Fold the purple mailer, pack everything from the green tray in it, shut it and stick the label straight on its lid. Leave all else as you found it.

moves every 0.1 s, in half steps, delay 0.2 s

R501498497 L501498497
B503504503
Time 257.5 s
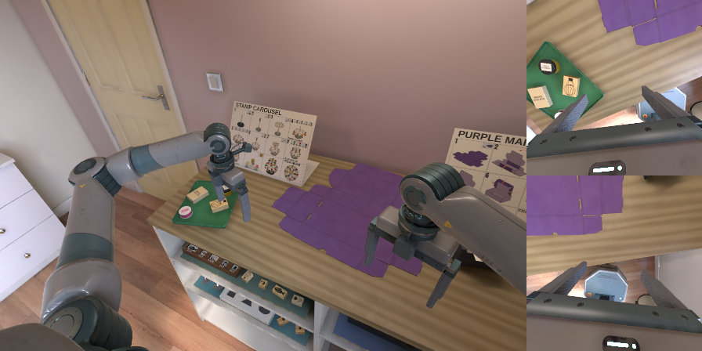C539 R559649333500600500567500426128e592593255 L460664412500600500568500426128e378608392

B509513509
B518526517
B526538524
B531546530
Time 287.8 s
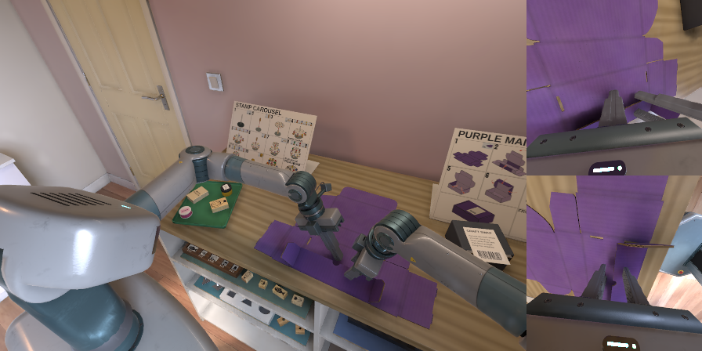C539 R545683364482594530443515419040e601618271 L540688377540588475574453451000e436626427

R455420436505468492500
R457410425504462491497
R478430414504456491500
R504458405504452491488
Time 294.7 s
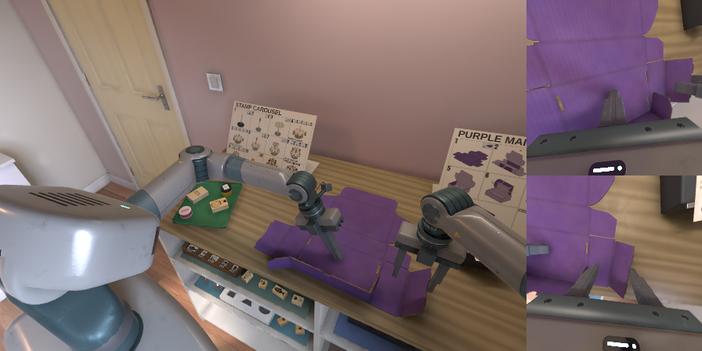C539 R579675348498600501585502447071e602608266 L540688377539589475574454451000e436626427

R473508517 L497540495
hold
R493512504503500505500
hold
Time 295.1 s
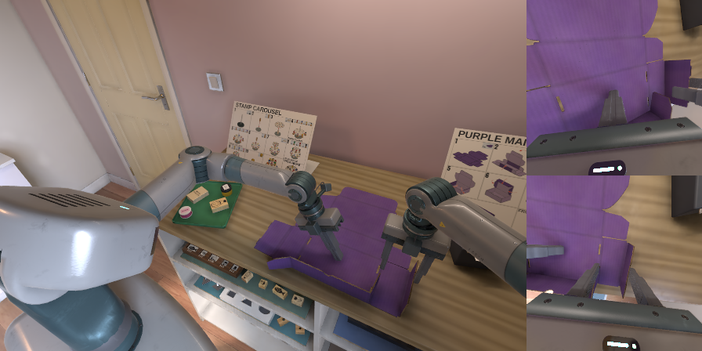C539 R572672352498600502585503447070e601607271 L540688377540588475574453451000e435626427

R498512501
hold
R506510501
R534504509
R566498522
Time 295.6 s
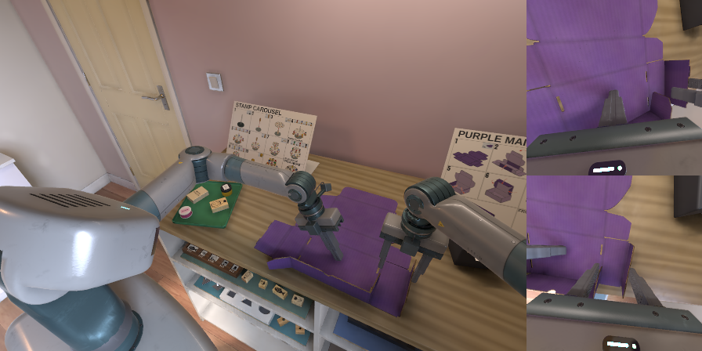C539 R571672353497600503585504447070e601607271 L540688377540588475573453451000e435626427

R578490552
R569482579
R538492601
R511514610501500497516
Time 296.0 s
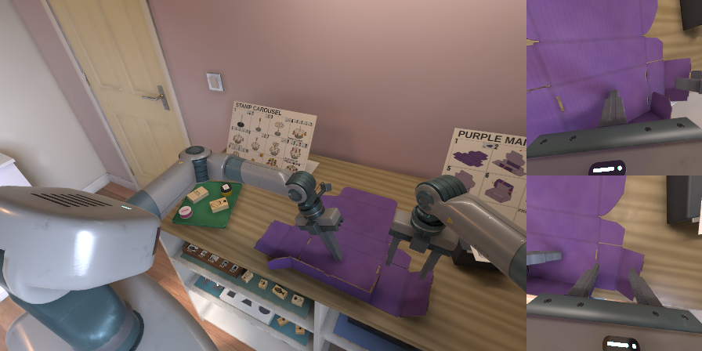C539 R578672356496600503585505447070e601607272 L540688377540588475574453451000e435626427

R495550593
R491576568500500496505
R493568538
R497544518
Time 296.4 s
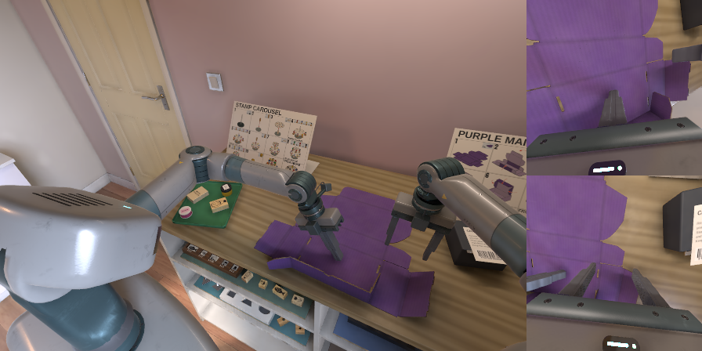C539 R582673371495600503585505447086e598608285 L540688377540588475574453451000e435626427

hold
hold
hold
hold
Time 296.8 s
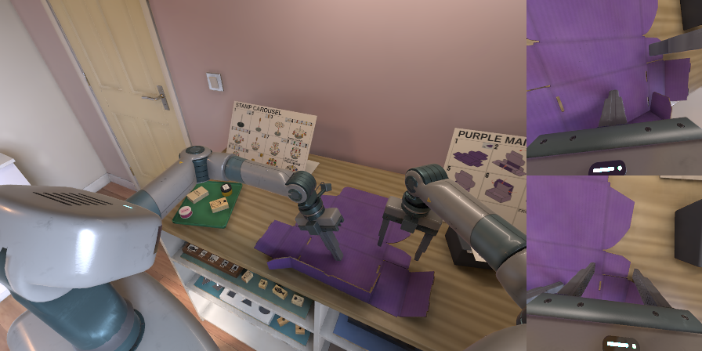C539 R581681376497600502585504447090e596612290 L540688377540588475574453451000e435626427

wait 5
R504530500
R506554501e497520507
R506556501e497522507
R501536502
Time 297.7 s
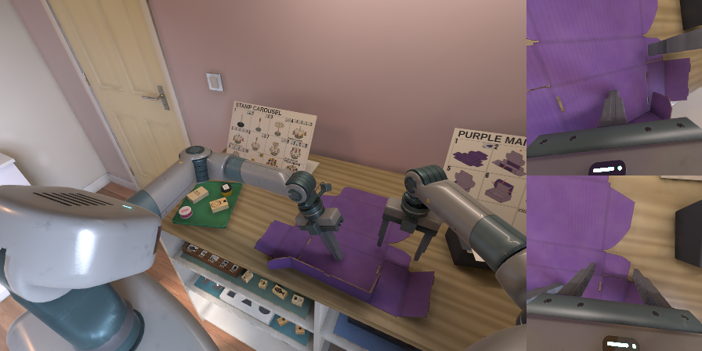C539 R581682376497600503585504447090e596613290 L540688377540588475574453451000e435626427

R491516508
R481506512
R478504514501500502500
R480502513
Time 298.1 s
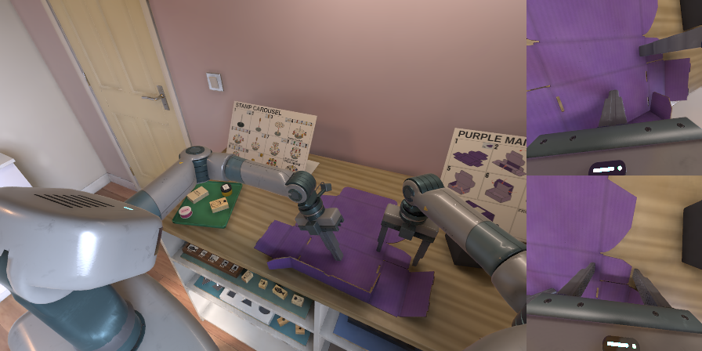C539 R582689376497600503585504447090e596615291 L540688377540588475574453451000e435626427

R485498510
R487490509
R485482510
R482472509
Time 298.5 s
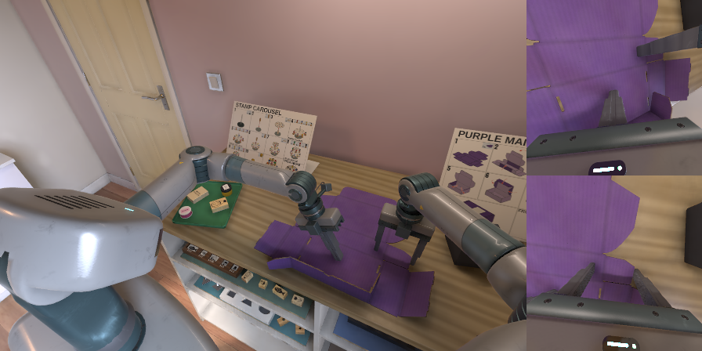C539 R580689377498600502585503447091e595615292 L540688377539588475574453451000e435626427

R479464511
R475460513
R469458518
R465458520
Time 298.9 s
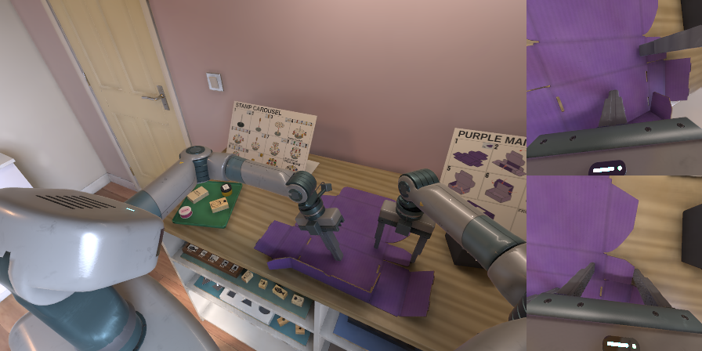C539 R580686378498600502585502447091e595613293 L540688377539589475574454451000e435626427

R457462522
R452466526
R446474530
R442482532
